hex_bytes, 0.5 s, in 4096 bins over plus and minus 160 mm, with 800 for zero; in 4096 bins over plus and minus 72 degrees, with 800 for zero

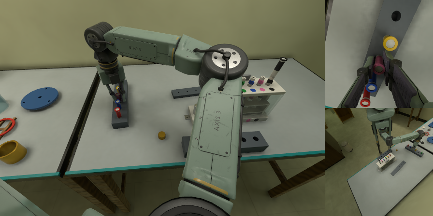R -185 419 468, 0 100 0, 87 0 49, 18. Base. Head 26 46. Camera 482, 0 72 69, 100 0 0

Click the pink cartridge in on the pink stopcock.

8067F571D8008007F9EB1800800800800800
